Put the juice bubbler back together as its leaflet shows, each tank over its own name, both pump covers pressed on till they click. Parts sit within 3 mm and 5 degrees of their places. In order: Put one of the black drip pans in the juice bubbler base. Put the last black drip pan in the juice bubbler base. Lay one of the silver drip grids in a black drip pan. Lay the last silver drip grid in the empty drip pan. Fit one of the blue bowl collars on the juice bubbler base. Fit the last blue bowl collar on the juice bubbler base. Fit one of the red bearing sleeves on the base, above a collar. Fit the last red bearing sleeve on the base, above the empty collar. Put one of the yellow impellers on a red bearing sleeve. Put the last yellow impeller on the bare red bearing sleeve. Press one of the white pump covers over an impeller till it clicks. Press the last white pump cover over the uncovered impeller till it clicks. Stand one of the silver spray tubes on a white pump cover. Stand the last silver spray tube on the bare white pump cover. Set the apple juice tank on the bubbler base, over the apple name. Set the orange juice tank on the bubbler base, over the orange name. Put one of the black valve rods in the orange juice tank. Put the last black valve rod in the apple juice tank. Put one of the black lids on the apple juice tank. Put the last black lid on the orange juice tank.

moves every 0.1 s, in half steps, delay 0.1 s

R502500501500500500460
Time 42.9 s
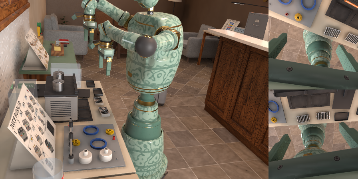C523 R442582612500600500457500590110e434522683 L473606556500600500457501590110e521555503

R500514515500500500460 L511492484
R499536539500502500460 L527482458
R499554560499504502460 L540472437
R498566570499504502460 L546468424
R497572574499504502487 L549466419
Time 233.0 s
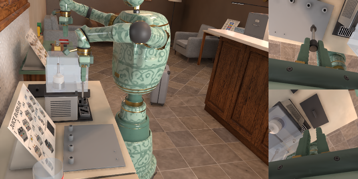C523 R394586661500600501506499600015e421550725 L451608530500600499473501596017e512538495

L516430584
L516430584
L514432583
L513430585
L513430585
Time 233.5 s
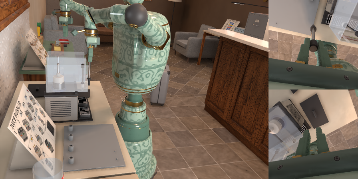C523 R394586661500600501506499600015e421550725 L455590552500600499473501596017e507523504

L509432585
L503434585
L489438588
L475444589
L460456590
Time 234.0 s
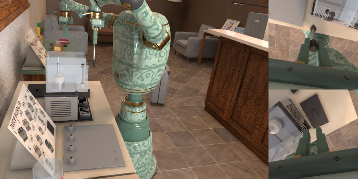C523 R394586661500600501506499600015e421550725 L456572575500600499473501596017e500507520

L451468590502498501500
L445478588
L442486587e443510583
L437492587e440526581
L438496585e439540577
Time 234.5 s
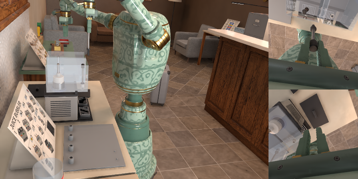C523 R394586661500600501506499600015e421550725 L442564599501600499472501596017e487504543

L440506581e437554576
L447518574e443564568
L467538545e460556536
L487558516e475542503
L498566499e482534486
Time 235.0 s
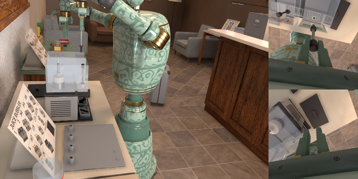C523 R394586661500600500506500600015e421550725 L428567618501600499472501596017e472517562

L501566496e484532485
L500558500
L500548500
L500528500
hold
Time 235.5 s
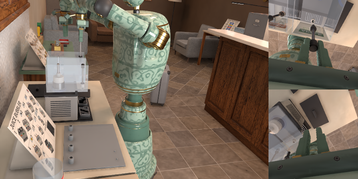C523 R394586661500600500506500600015e421550725 L428585619500600500473500596017e468526559

hold
hold
L502520501
L504542500
L506552500
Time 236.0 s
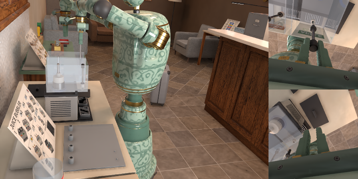C523 R394586661500600500506500600015e421550725 L428588619500600500473500596017e467527559

L504550501
L504542501
L504532501
L502524501
L502518501
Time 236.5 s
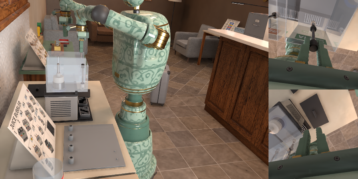C523 R394586661500600500506500600015e421550725 L429600619500600500472500596017e465534558

L501514498
L502514501
L500514500
L500518500
L500524500
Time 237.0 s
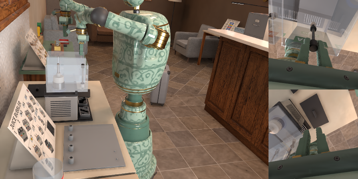C523 R394586661500600500506500600015e421550725 L429604619500600500473500596017e464536558

L502530501
L502534501
L502532501
L500518500
hold
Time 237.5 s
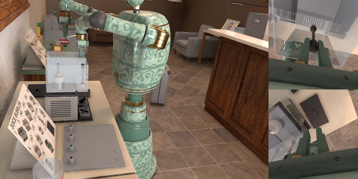C523 R394586661500600500506500600015e421550725 L429613619500600500473500596017e463541558

hold
hold
L502500501500500500510
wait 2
L501498498
hold
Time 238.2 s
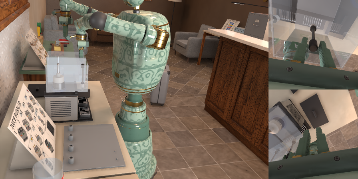C523 R394586661500600500506500600015e421550725 L429613619500600500473500596027e463541558

hold
hold
L502476501
L503454499
L506444491
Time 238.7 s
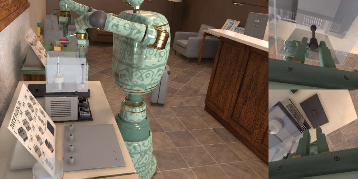C523 R394586661500600500506500600015e421550725 L429609619500600500473500596027e463540558

L511444478500498500500
L524454449500496500500
L538464421500496500500
L547474405501494498500
L550480402499494497500
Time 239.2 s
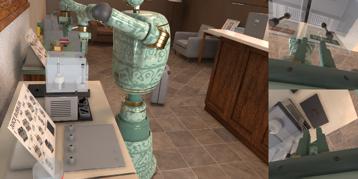C523 R394586661500600500506500600015e421550725 L436597603499600500469499595027e471528541

L549484403499494497500e550488408
L549484403499494497500
L550484402499494497500
L552484402498494499500
L553486405498494499500
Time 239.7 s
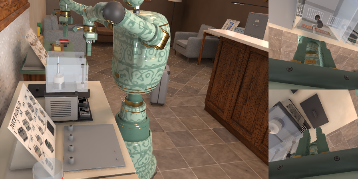C523 R394586661500600500506500600015e421550725 L449592577499600500464500593027e488525517

L554486403499494497500
L552488402499494497500
L552490402499494497500e591516439
L554494403499494497500
L552496402499494497500
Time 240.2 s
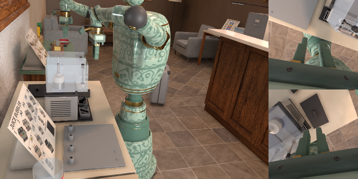C523 R394586661500600500506500600015e421550725 L462589554500600501459499591027e508526502

L553494400498494499500
L552496402498494499500
L551496404499494497500
L552496402499494497500
L552496402499494497500
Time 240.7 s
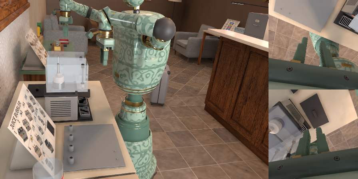C523 R394586661500600500506500600015e421550725 L476588528500600501454499589027e536534492

L552496402498494499500
L550496406498494499500
L546496413499494497500
L537496429
R502506501500500500525 L528498447
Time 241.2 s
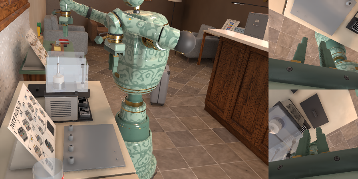C523 R394586661500600500506500600015e421550725 L489587503500600501450499586027e558544492

R508534501500498500500 L516500470
R514566501500494500500 L506500490
R519590501500492500500
R522602500500492500500
R522604500500492500500
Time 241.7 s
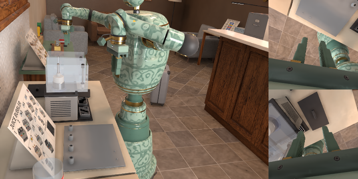C523 R397602661500600501502499600040e423554727 L492587498501600501450500586027e562547492

R522606500500490500500
R522606500499490502500
R522604500499492502500
R522606500499490502500
R520608499500490500500
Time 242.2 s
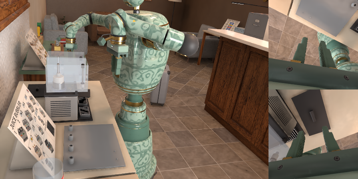C523 R404631660500600501493499600040e424560728 L492587498501600500450500586027e561547492

R520604499498492499500
R520606499497490501500e483526478
R519604501499490502500
R515600500499492502500
R511584500500494500500
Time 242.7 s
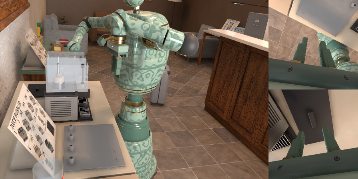C523 R409663660501600500484500599040e419570721 L492587498501600500450500586027e561547492

R504564501499496502500
R501534503499498502500
hold
R500500500
hold
hold
